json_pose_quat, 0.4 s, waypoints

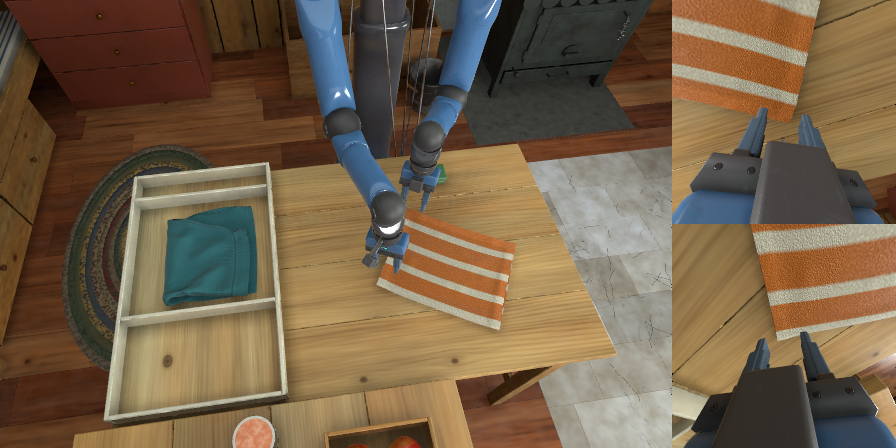R 633 -79 80, 11 6 -99, 43 90 10, 46. L 450 26 78, 21 -7 -98, -44 -90 -3, 46. Base. Camera 1139 -251 1107, -53 4 -85, 9 100 0
{"right": {"position": [0.633, -0.079, 0.080], "rotation": [0.047, 0.223, 0.973, 0.040], "gripper": 0.046}, "left": {"position": [0.450, 0.026, 0.078], "rotation": [0.008, 0.968, -0.225, 0.110], "gripper": 0.046}, "base": [0.000, 0.000, 0.000]}

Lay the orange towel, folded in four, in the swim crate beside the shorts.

{"right": {"position": [0.644, -0.081, 0.022], "rotation": [0.016, 0.240, 0.969, 0.062], "gripper": 0.043}, "left": {"position": [0.449, 0.019, 0.022], "rotation": [-0.059, 0.969, -0.240, 0.016], "gripper": 0.043}}
